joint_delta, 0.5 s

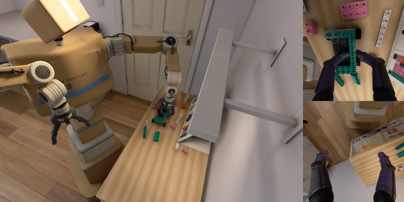R joints 125 15 -100 124 -70 27 111, 283 -123 1042, 0 0 -100, 0 100 0, 126, tips 0 -74 146, 0 74 147. L joints 97 60 -123 102 -62 -2 -24, 335 422 830, -1 -1 -100, 90 43 -2, 8, tips 0 11 144, 0 -14 145. Torso joints 518. Base. Camera 811 -146 1660, -53 48 -70, 63 77 5

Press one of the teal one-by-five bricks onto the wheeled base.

R501502502504500500503500 L505506502511493497505492t500474485i500539477 B500500500
